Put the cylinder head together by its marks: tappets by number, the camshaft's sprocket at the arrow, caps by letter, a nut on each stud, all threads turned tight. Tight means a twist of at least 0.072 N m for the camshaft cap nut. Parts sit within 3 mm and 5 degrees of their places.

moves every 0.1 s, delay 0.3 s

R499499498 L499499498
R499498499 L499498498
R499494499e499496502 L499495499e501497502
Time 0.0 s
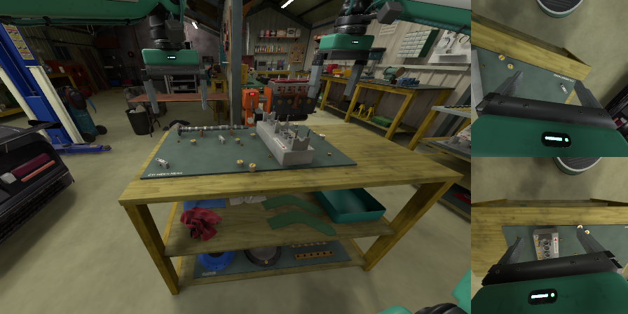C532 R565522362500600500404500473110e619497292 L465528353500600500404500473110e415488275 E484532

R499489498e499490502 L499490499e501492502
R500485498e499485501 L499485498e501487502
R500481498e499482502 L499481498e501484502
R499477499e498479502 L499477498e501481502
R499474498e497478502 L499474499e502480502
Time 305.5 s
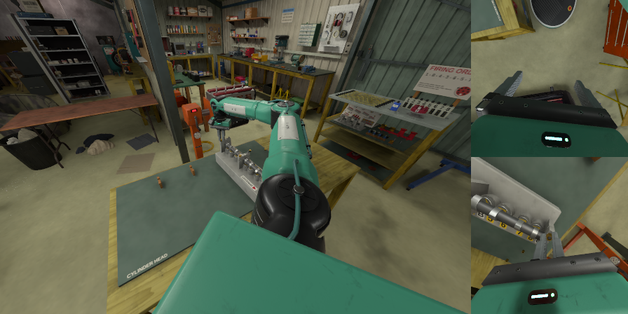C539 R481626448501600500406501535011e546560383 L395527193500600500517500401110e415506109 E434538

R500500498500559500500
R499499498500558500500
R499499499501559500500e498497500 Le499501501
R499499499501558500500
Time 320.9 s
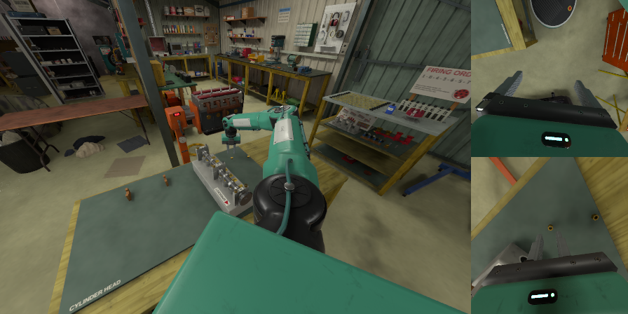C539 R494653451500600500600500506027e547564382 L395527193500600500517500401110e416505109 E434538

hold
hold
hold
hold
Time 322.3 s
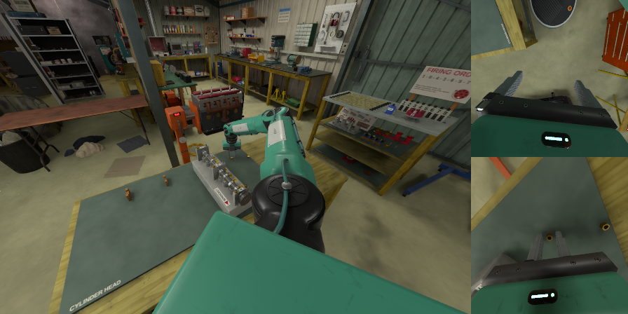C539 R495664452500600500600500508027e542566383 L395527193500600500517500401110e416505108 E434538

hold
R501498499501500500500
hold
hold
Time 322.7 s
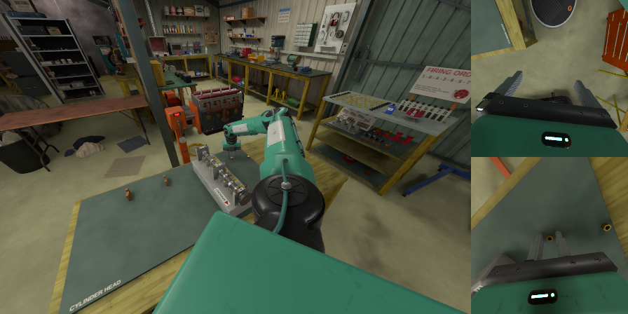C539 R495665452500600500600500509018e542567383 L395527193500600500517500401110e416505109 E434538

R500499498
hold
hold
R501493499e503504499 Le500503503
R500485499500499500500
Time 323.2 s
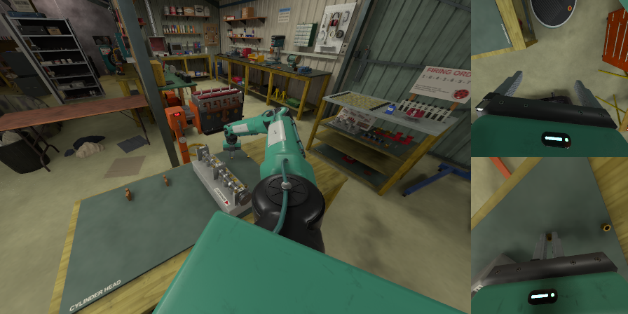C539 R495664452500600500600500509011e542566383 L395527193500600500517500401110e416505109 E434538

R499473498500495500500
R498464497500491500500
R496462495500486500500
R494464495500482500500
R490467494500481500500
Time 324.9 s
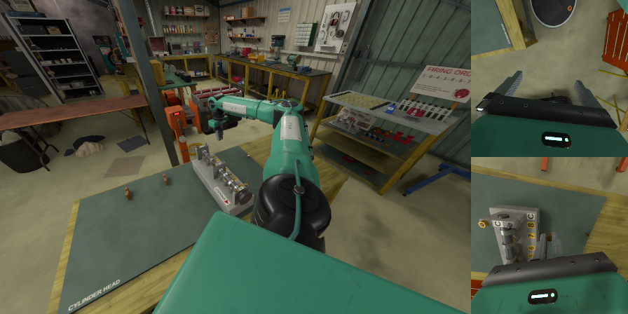C539 R477621443500600500561500579011e548560382 L395525193500600500517500401110e416505109 E434538

R477489487500482500500
R478492488500482500500
R481498489500482500500
R487505492500487500500
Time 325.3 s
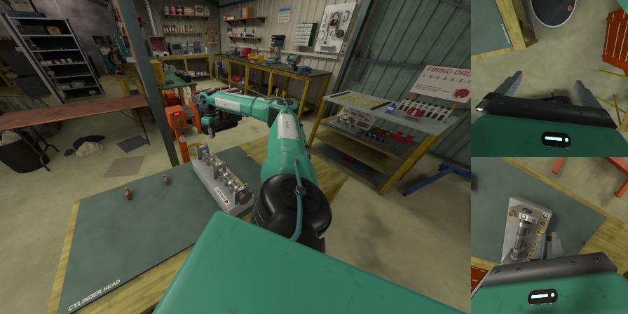C539 R468615438500600500537500593011e543558383 L395526193500600500517500401110e416505109 E434538

R492511494500492500500
R497512497
R500509498
R501505499
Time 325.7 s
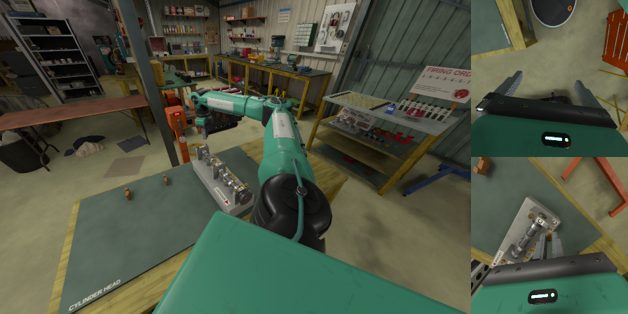C539 R460615435500600500514500599011e538558384 L395526193500600500517500401110e416505109 E434538

hold
R500500498
hold
hold
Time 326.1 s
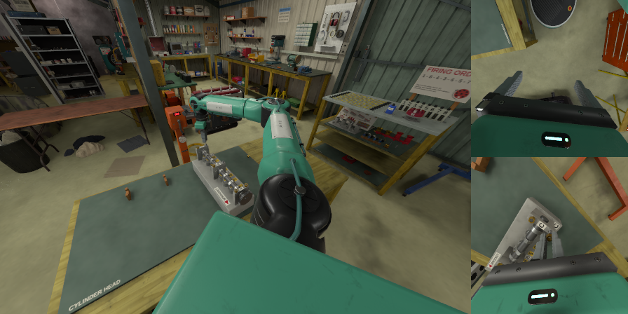C539 R459619434500600500511500599011e537558384 L395526193500600500517500401110e416505109 E434538

R501498499
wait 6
R501500499
R502501499
R502503499
R502503499
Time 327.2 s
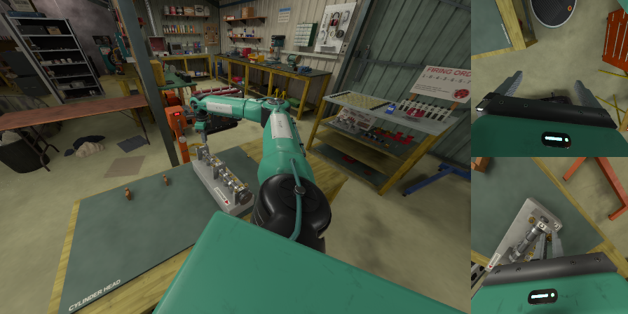C539 R458620434500600500511500599011e537558384 L395526193500600500517500401110e416505109 E434538

R502504499
R502504499
R502504499
R501504499
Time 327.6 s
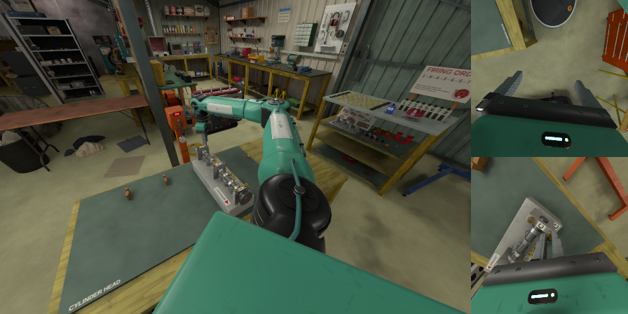C539 R459621434500600500511500599011e538559384 L395526193500600500517500401110e416505109 E434538

R500503499
R500503499
R501502499
R501501498
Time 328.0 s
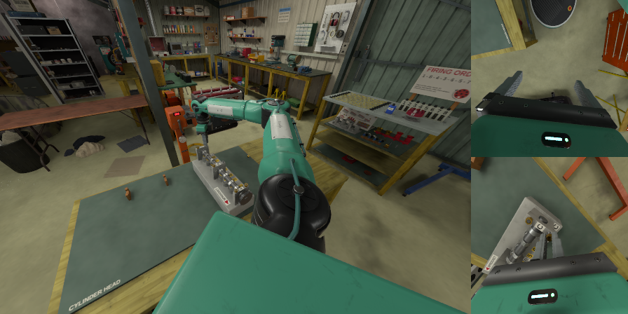C539 R459623434500600500511500599011e538559384 L395526193500600500517500401110e416505109 E434538

hold
hold
R501500499500515500500
R501500499500532500500
R501500499500545500500
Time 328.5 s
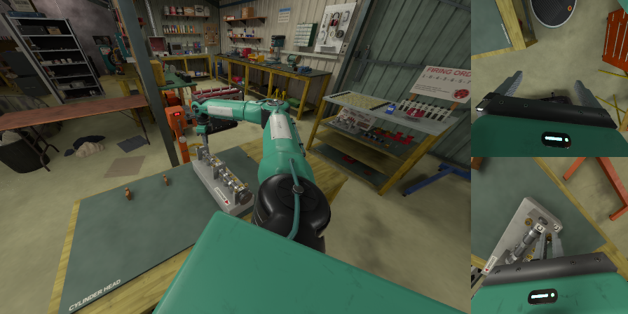C539 R459625434500600500511500599011e538560384 L395526193500600500517500401110e416505109 E434538

R501500499500551500500e498497500 Le499501501
R501500499500555500500
R501500499500555500500
R501500499500555500500
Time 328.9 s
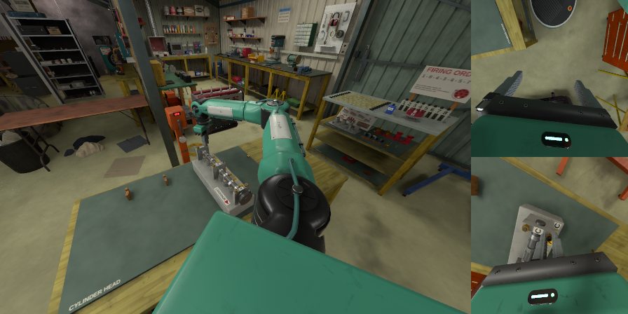C539 R459625434500600500547500588011e537560385 L395526193500600500517500401110e416505109 E434538

R501500498500555500500
R501500498500556500500
R501500498500555500500e497498500
R501500498500555500500
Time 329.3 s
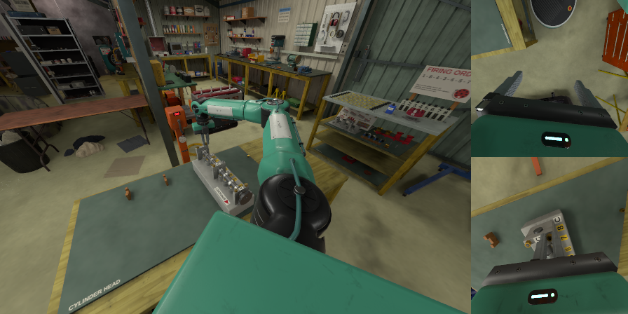C539 R459624434500600500592500539011e537559385 L395526193500600500517500401110e416505109 E434538

R501500498500555500500
R501500498499554500500
R501500499499554500500
R500500499500549500500
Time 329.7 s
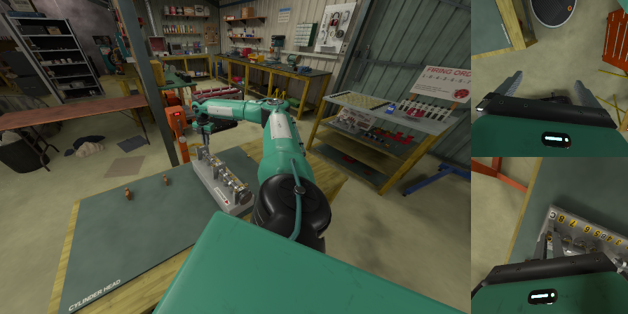C539 R459625434500600500588500452011e538559384 L395526193500600500517500401110e416505109 E434538

R500500499500541500500e498497500 Le499501501
R500500499500530500500
R501500499500518500511
R501500499500506500500
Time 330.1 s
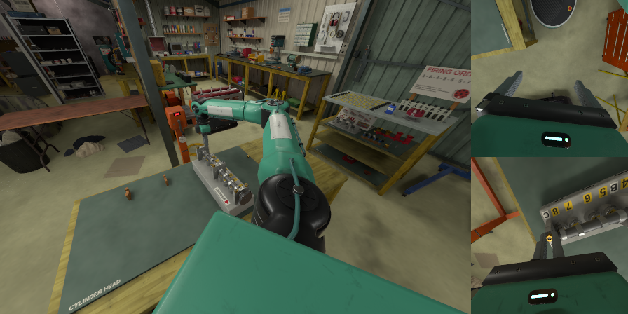C539 R459625435500600500532500405011e537559385 L395526193500600500517500401110e416505109 E434538

R500499499500494500500
R500498498500473500500
R501498498500454501500
R501498498500444501500
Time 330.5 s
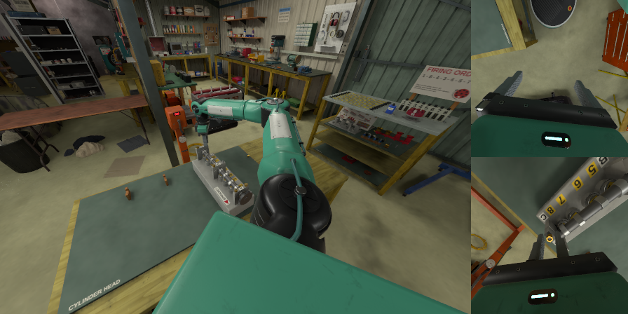C539 R460625434500600500503500400022e537558384 L395526193500600500517500401110e416505109 E434538

R501498499500443500500
R500499499501443500500
R500499499501442500500e497497500 Le500500501
R501499499501442500500
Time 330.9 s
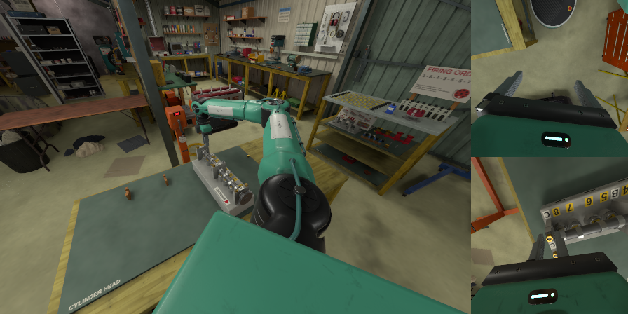C539 R459625434500600499556500417022e538559384 L395526193500600500517500401110e416505109 E434538

R500497498500442500500
R501499498500442500500
R501499499500442500500
R501498499500443500500
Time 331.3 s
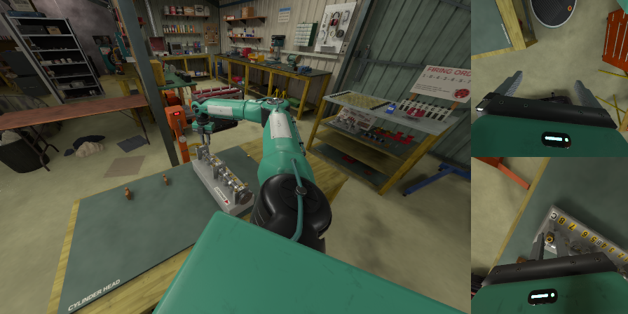C539 R459624434500600500599500485022e538558384 L395525193500600500517500401110e416505109 E434538

R500498499500442500500
R500499498500442501500e498498500
R501499498500442501500
R501498499501442501500
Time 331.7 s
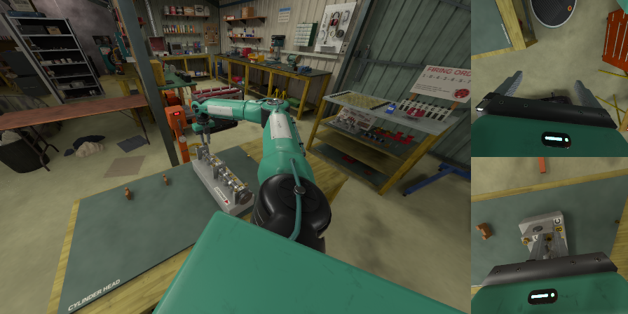C539 R459624434500600499578500562022e537559384 L395525193500600500517500401110e416505109 E434538

R501499499501442500500
R500499499500442500500
R500498499500442500500
R501498499500442500500e498498500 Le499501501
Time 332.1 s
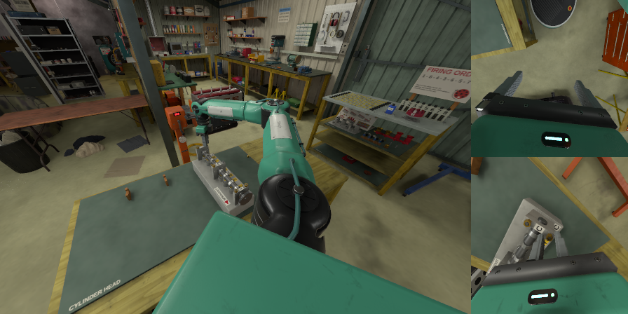C539 R459625434500600500507500600022e538559384 L395526193500600500517500401110e416505109 E434538

R501498498501442500500
R500498498501442500500
R501499498500442500500
R501499499500443500500
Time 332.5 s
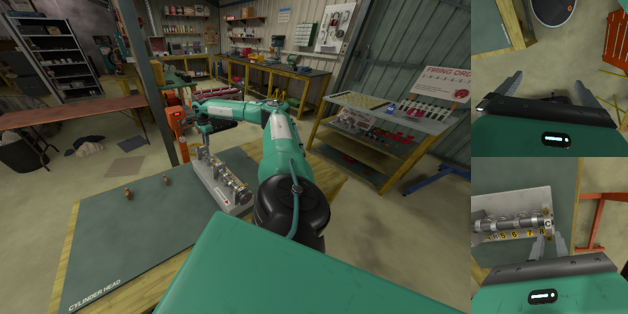C539 R460625434500600499430500572022e538560384 L395526193500600500517500401110e416505109 E434538

R500499499500445500500
R500499499500454500500e497497500 Le499501501
R501498499500467500478
R501497499500483500500
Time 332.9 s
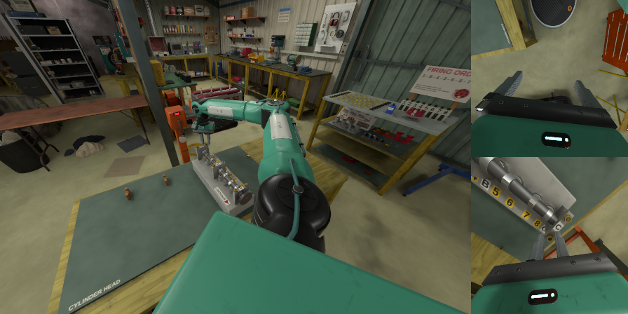C539 R459625434500600500400500497022e538560384 L395526193500600500517500401110e416505109 E434538

R500498498500494500500
hold
hold
hold
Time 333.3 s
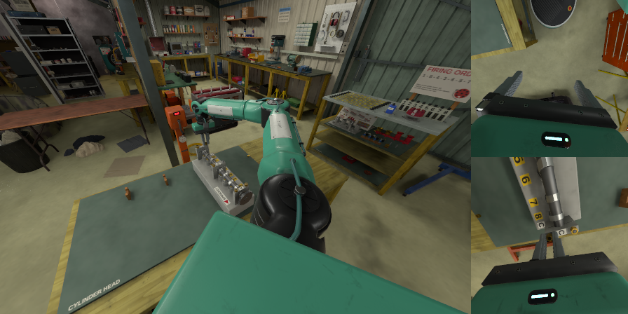C539 R459624434500600499413500451013e538559384 L395525193500600500517500401110e416505109 E434538

hold
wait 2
R501499498500515500500
R501499498500532500500
R501499498500546500500
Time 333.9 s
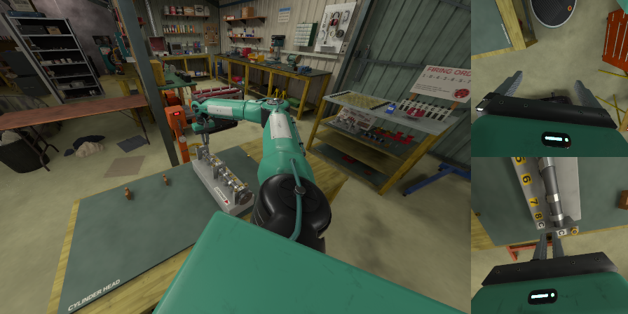C539 R459624434500600499414500449012e537559384 L395525193500600500517500401110e416505109 E434538

R500499498500553500500
R500499498500557500500
R500499498500557500500
R500498498500558500500e497498500
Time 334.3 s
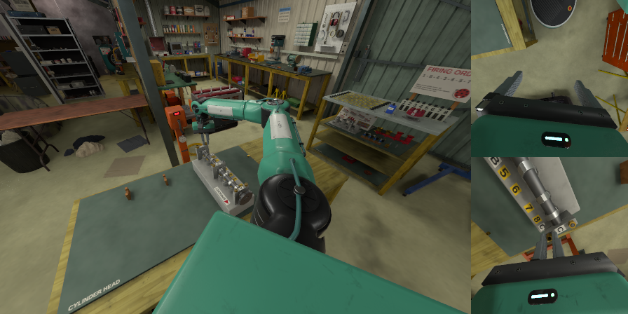C539 R459624434500600500401500486011e538559384 L395525193500600500517500401110e416505109 E434538

R500498498500558500500
R500498498500558500500
R500498498500558500500
R500498499500558501500e497498500
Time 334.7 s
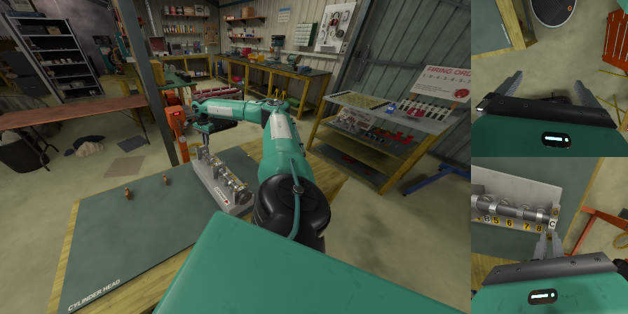C539 R459624434500600500422500563011e537559384 L395525193500600500517500401110e416505109 E434538

R500498499500558501500
R500498499500557500500
R500498499500557500500
R500498499500558500500
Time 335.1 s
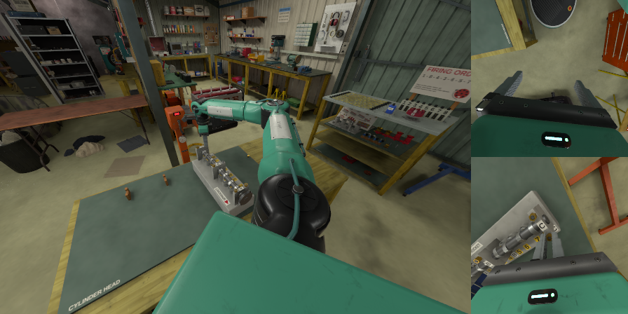C539 R459625434500600500484500599011e537559384 L395526193500600500517500401110e416505109 E434538

R500498499500558500500
R500498499500559500500e498497500 Le499501501
R500498499500557500500
R500498499500558500500
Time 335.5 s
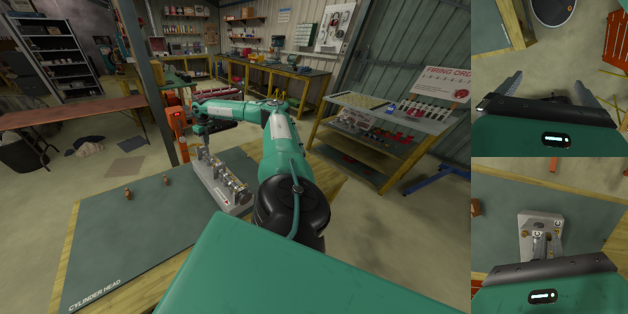C539 R459625434500600499570500572011e537560384 L395526193500600500517500401110e416505109 E434538

R500498499500558500500
R500498499500558500500
R500498499500558500500
R500498499500558500500e498497500 Le499501501
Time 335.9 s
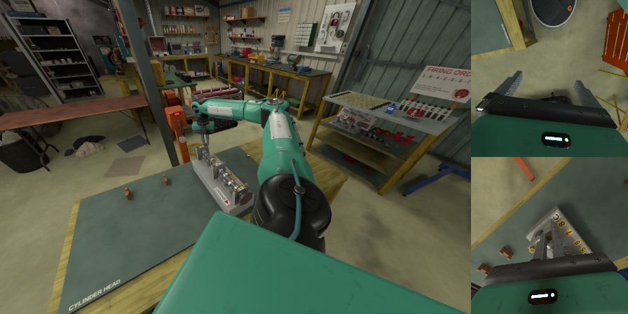C539 R459625434500600499600500497011e537559384 L395526193500600500517500401110e416505109 E434538

R501498499500557500500
R501498499500551500500
R501498499500542500500
R501498499500530500500
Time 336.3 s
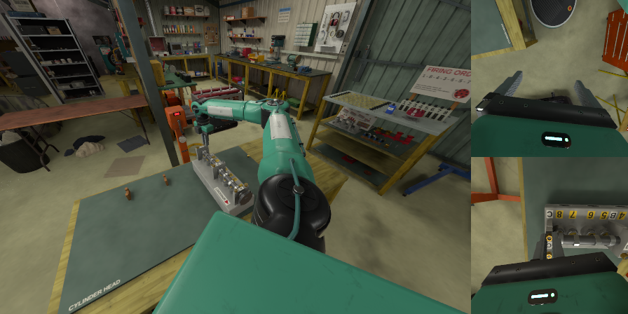C539 R459625434500600500565500424011e537559384 L395526193500600500517500401110e416505109 E434538

R501498499500518500511
R501498499500506500500
R501498499500494500500
R500498498500473500500
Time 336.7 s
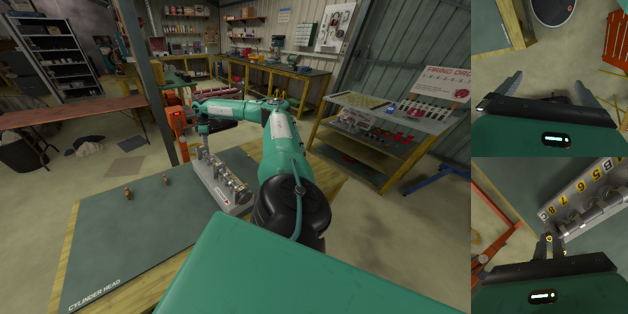C539 R459625434500600500509500400011e538559384 L395526193500600500517500401110e416505109 E434538

R500499498500454500500
R500499498500444500500e496498500
R501499499500442500500
R501498499501442500500
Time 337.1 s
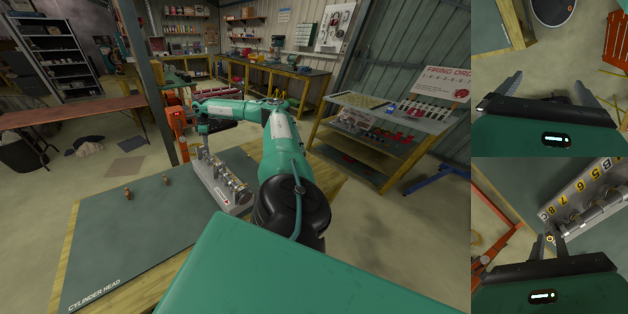C539 R459624434500600500518500402022e538559384 L395526193500600500517500401110e416505109 E434538

R501498499501442500500
R501498498500442500500
R500499498500443500500
R500499499500442500500e498498500 Le499501501
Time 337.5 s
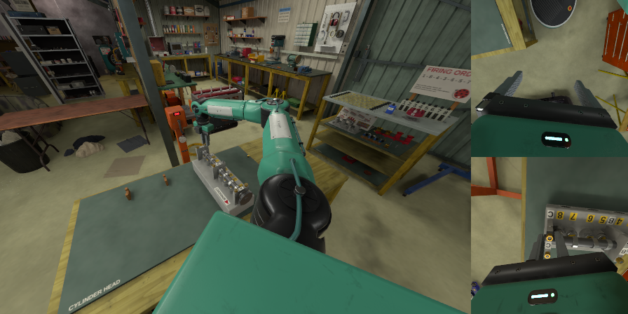C539 R459625434500600499578500437022e537559384 L395526193500600500517500401110e416505109 E434538

R501498499500442501500
R501498499500442501500
R501499498501442500500
R500499498501442500500
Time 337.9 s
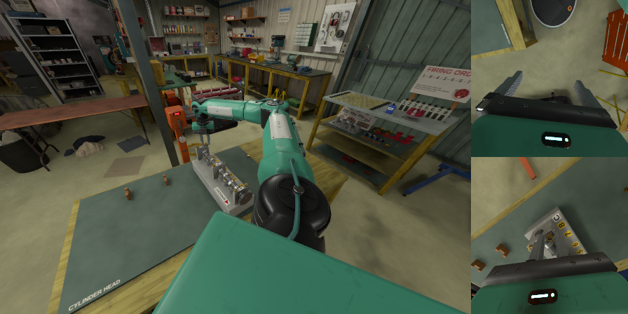C539 R459625434500600499597500526022e537559384 L395526193500600500517500401110e416505109 E434538

R500498499500442500500
R501498499500443500500e497498500
R501498499500442500500
R501498499500442501500
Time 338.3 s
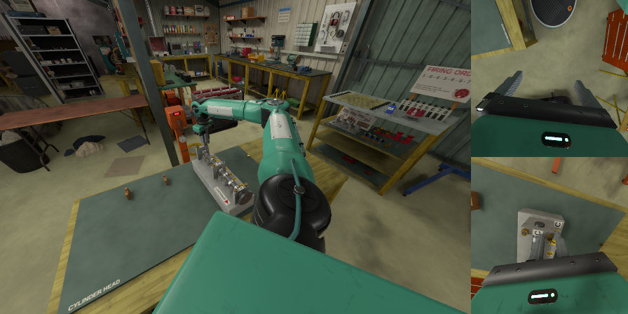C539 R459624434500600500546500589022e538559384 L395525193500600500517500401110e416505109 E434538

R501499498500443500500
R501499498501442500500
R500499499501442500500e497498500 Le499501501
R500499499500443500500
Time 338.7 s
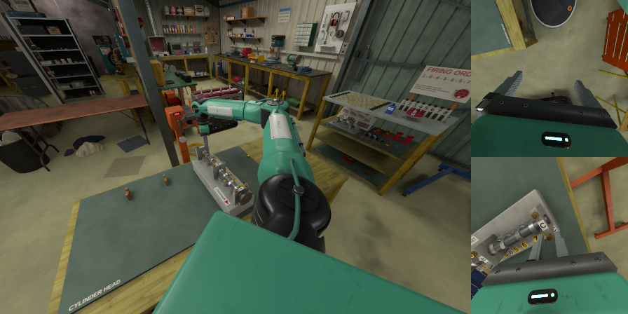C539 R459625434500600499465501594022e537559384 L395526193500600500517500401110e416505109 E434538

R500498499500442500500
R501498498500442500500
R501498499500444500500
R501499499500455500500
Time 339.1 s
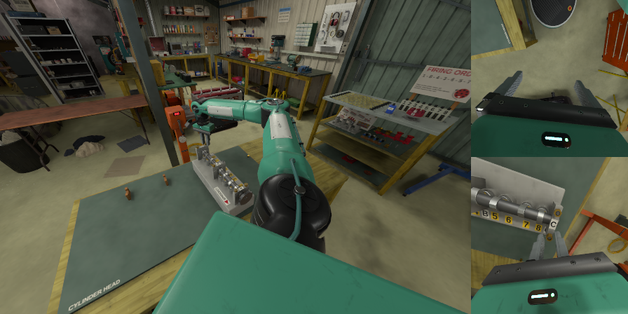C539 R459625434500600500412500547022e537559384 L395526193500600500517500401110e415505109 E434538

R500499499500468500478
R501499498500483500500
R501499498500493500500
hold
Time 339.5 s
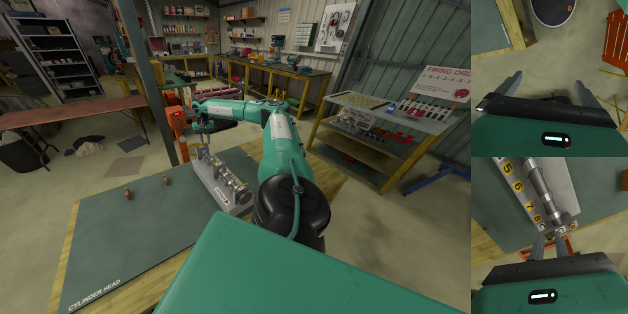C539 R459624434500600500407500463022e537560384 L395526193500600500517500401110e415505109 E434538

hold
hold
hold
R501499498500516500500
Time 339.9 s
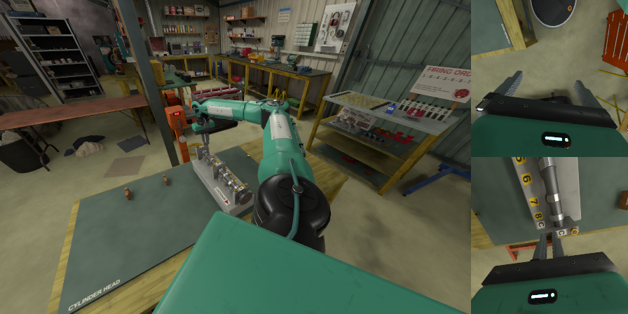C539 R459624434500600500414500448012e538560384 L395526193500600500517500401110e416505109 E434538

R501499498500533500500e497497500
R500499498500546500500
R500499498500553500500
R500499498500558500500
R500499498500559500500
